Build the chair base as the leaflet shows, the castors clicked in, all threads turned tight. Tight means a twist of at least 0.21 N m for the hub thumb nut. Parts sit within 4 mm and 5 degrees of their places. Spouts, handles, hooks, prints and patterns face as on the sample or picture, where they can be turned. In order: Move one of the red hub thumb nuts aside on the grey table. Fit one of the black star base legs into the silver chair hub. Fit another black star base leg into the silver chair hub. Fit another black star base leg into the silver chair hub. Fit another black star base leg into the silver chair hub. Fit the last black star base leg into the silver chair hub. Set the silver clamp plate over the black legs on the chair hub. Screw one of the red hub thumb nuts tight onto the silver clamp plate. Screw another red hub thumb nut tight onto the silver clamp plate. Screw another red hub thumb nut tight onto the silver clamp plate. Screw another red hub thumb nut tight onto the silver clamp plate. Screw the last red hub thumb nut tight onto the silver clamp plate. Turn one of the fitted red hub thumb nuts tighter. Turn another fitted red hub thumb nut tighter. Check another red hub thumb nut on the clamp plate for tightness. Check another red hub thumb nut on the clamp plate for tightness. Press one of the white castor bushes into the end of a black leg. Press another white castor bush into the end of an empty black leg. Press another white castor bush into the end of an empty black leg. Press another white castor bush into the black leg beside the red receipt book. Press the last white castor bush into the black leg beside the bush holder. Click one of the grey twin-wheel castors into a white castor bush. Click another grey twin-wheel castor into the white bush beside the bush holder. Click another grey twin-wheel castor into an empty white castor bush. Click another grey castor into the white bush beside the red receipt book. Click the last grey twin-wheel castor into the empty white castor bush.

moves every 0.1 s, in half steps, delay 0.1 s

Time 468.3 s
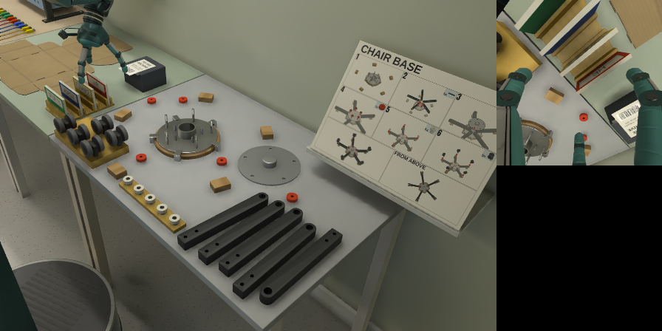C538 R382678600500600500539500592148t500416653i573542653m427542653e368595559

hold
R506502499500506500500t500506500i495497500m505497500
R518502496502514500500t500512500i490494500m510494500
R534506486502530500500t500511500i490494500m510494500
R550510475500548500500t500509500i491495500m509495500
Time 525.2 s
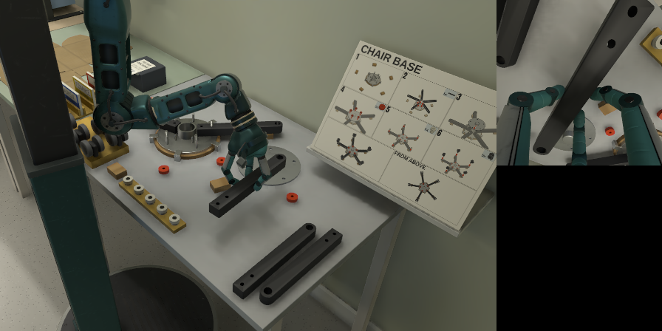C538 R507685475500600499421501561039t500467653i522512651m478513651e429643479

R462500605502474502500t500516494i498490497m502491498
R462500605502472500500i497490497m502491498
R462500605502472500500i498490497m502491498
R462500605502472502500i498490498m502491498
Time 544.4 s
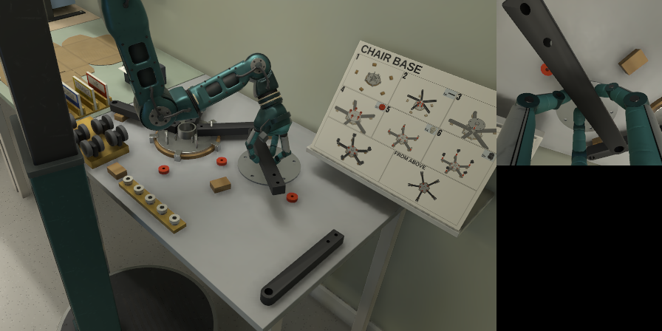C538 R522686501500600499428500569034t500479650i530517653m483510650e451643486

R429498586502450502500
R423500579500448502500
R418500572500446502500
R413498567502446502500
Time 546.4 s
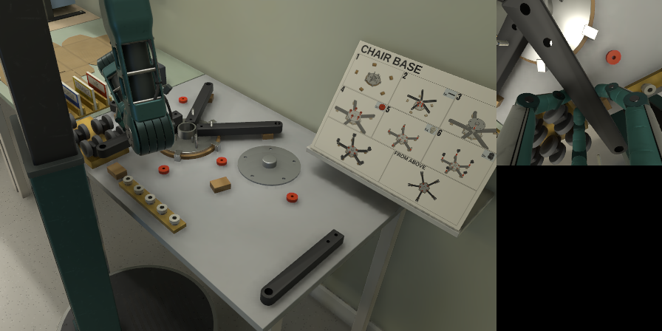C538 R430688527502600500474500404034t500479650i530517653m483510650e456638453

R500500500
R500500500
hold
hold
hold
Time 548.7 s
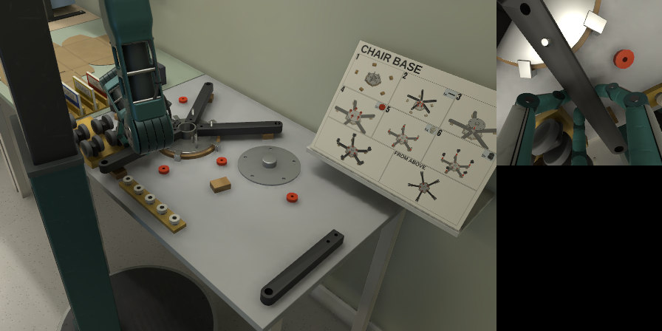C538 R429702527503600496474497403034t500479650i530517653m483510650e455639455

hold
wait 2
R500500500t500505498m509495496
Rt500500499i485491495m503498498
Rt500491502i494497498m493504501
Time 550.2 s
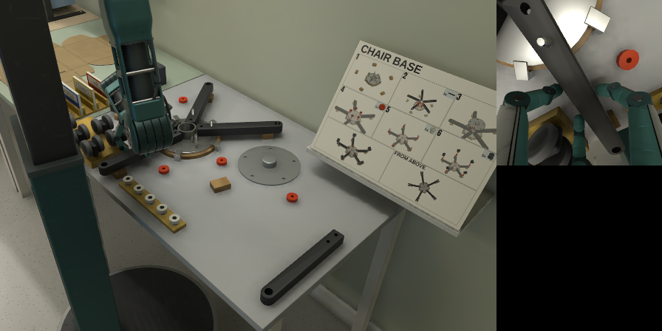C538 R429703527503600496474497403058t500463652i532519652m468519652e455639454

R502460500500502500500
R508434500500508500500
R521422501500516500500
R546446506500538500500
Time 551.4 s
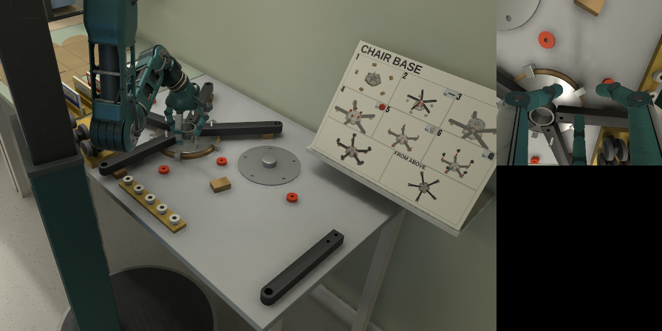C538 R465688524498600497406497467058t500463652i532519652m468519652e436640456

R602500463500570498500
R603500456499568496500
R604502450499568496500
R600502443499564496500
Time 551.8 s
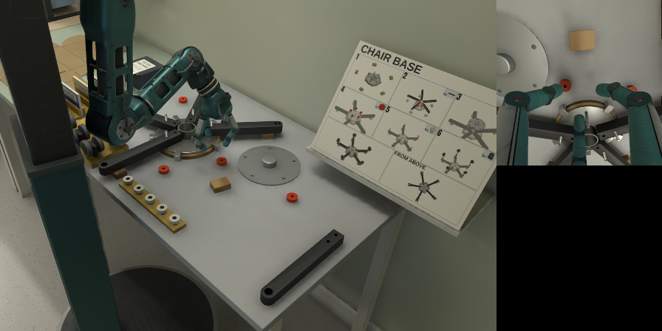C538 R486688516497600499402497517058t500463652i532519652m468519652e431643467

R597500439500562498500
R592500434500558498500
R591500428497556497500
R585500423497554497500
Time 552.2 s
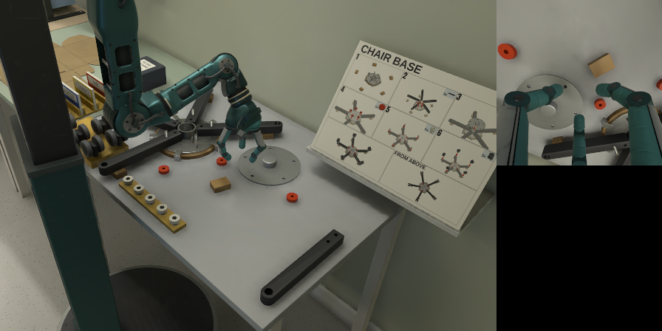C538 R506688503497600501419497558058t500463652i532519652m468519652e437644478

R580500418498552498500
R575500413498548498500
R572500410498546498500
R565502407498546498500
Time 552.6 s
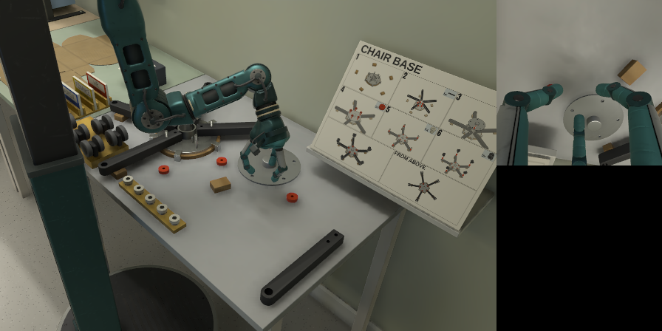C538 R522688485498600501446498584058t500463652i532519652m468519652e450644483

R562500404498546498500
R556500401498542498500
R549500399498540498500
R542500396498540498500
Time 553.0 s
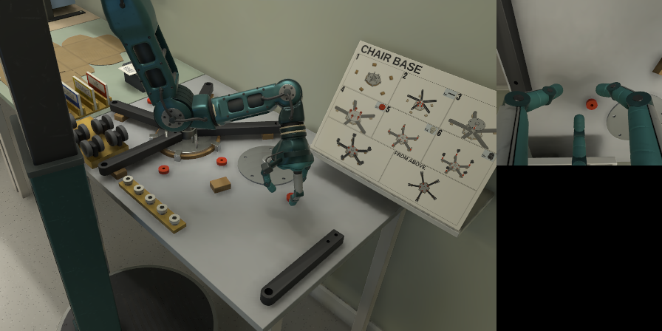C538 R535688465499600501476499597058t500463652i532519652m468519652e465641481

R538500393498540498500
R531500391498540498500
R525502392498538498500
R518514400498534498500
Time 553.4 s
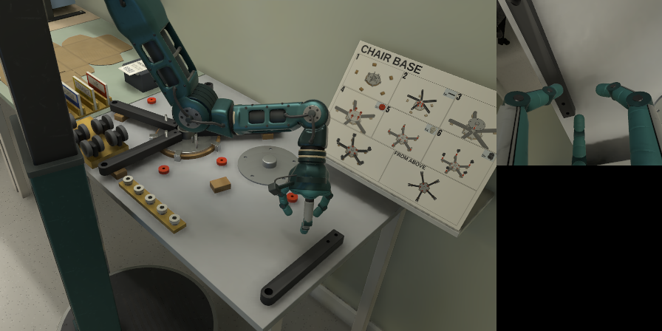C538 R542688441499600501505499600058t500463652i532519652m468519652e478635473

R511528413498530498500
R504538446500518498500
R501540479
R500526498498502500500
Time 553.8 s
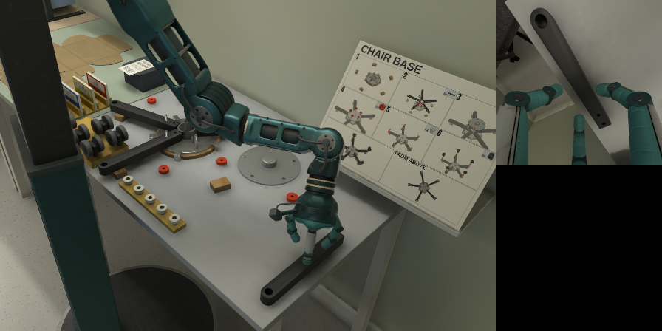C538 R545695426500600501523499597058t500463652i532519652m468519652e486629465

R498508502
hold
hold
R503510497
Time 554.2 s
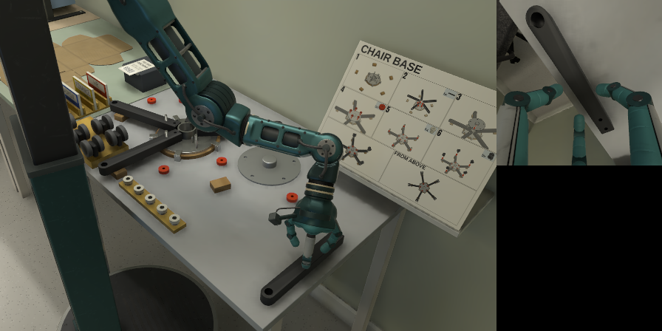C538 R544697426500600500523500597058t500463652i532519652m468519652e487628464

R505520497
R505536497500502500500
R502550500
R500546500
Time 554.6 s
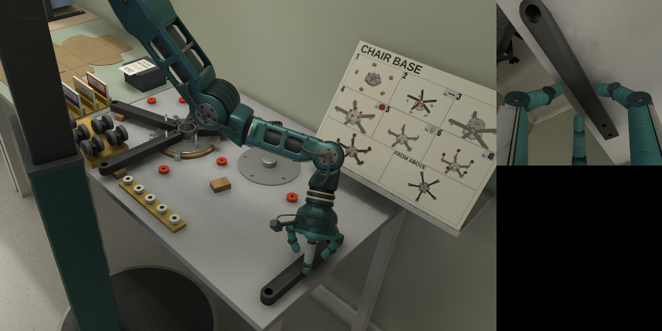C538 R545703426499600500524500597058t500463652i532519652m468519652e489627464

R500530500
hold
hold
R500500500
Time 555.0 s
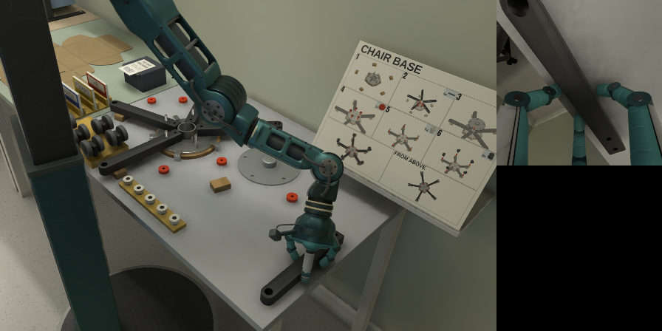C538 R545708426500600500524500597058t500463652i532519652m468519652e493624462

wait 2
Rt500503500i498499500m502499500
Rt500508500i493496500m507496500
Rt500512500i490494500m510494500
Rt500510500i490494500m510494500
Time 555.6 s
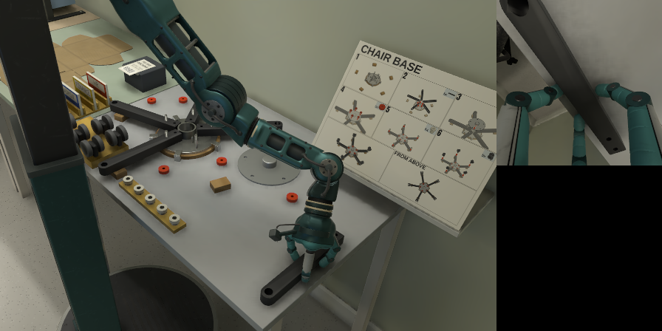C538 R545708426500600500524500597052t500467652i530517652m470517652e493624462

Rt500501499i497498498m502499499
Rt500503497i489494495m505497497
Rt500508495i483490492m511494494
Ri484491493m511494495
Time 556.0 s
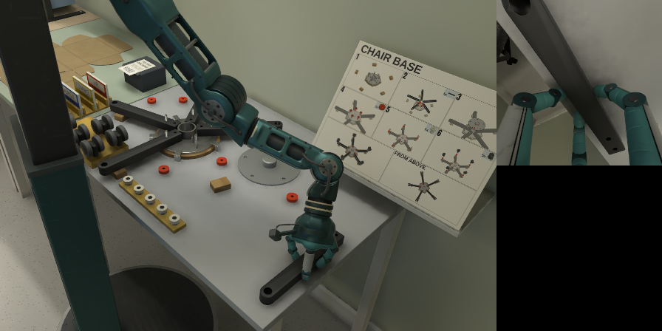C538 R545708426500600500524500597043t500472652i528516653m475514652e493624462

Rt500509497i481489492m512494495
Ri483490493m510495496
Rt500508498m510494496
hold
hold
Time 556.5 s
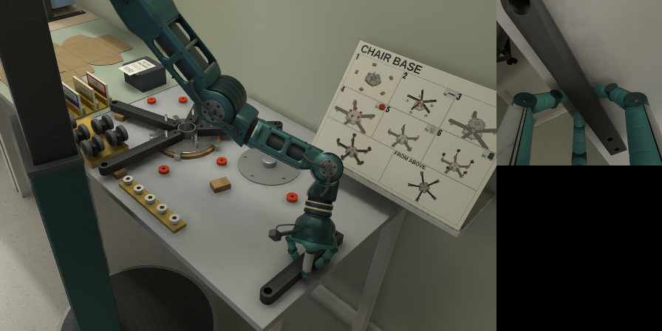C538 R545708426500600500524500597037t500476650i529517652m480512650e493624462

R500486500
R500472500
R498460500
R498448502
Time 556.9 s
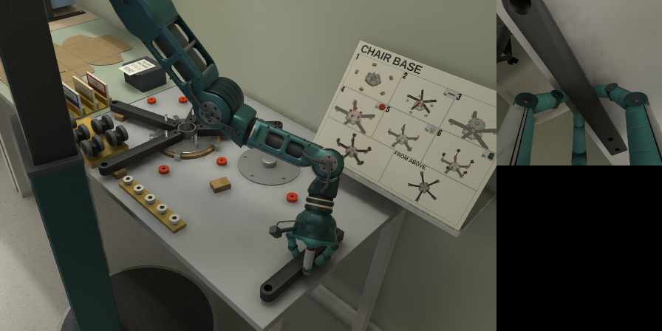C538 R545705426500600500524500597037t500477650i529517653m480511650e491625463

R494434510500498500500
R486424520500496500500
R469434544500492500500
R454450568500490500500
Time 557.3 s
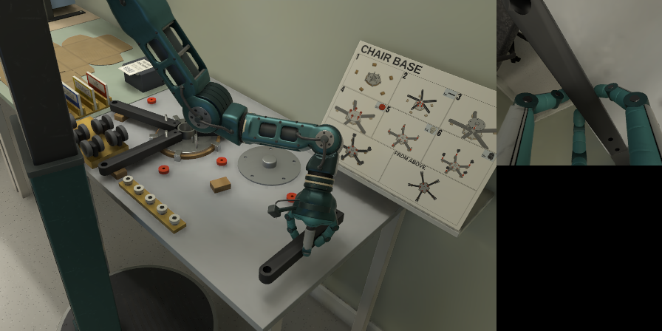C538 R543691429500600500522500598036t500477650i529517653m480511650e485630466

R443472583500486502500
R440488587502484502500
R440498587502482502500
R440500587500480500500
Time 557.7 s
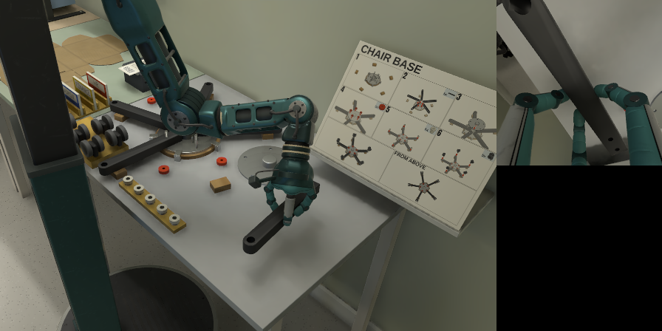C538 R531686446500600500512500599036t500477650i529517653m480511650e471638474

R440500587500478500500
R440500589502476502500
R440500589502472502500
R440500587500470502500
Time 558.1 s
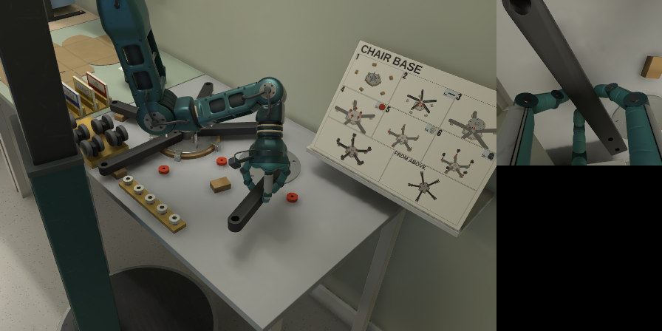C538 R518686465500600500495500600036t500477650i529517653m480511650e455643480

R440500587500468502500
R442500587502466500500
R445500582502462500500
R448500577502462502500
